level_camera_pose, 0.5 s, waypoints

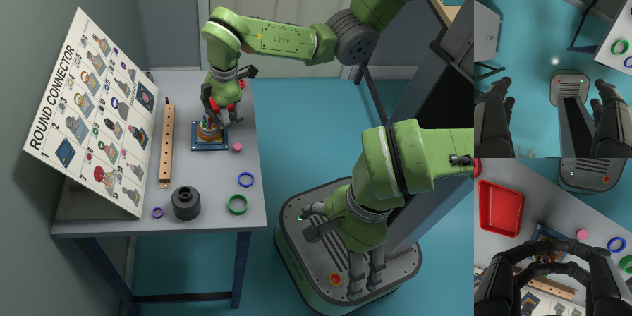R -12 686 610, -3 100 -1, 54 1 -84, 0, tips 18 -8 130, 18 5 131, -18 6 127, -18 -7 127. L 188 572 235, 0 100 0, -40 0 92, 126, tips 18 74 147, 18 -74 147, -18 -74 147, -18 74 147. Base. Camera 749, 3 81 58, 100 -4 0
R497671402497600499554501416000t500500500i500500500m500500500r500500500 L547643309500600500460500592126t500500500i500500500m500500500r500500500 B500500500

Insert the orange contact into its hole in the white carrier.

R497669402500600500554500416000t500501499i500496498m500498503r500502503 L546643309500600500460500592126
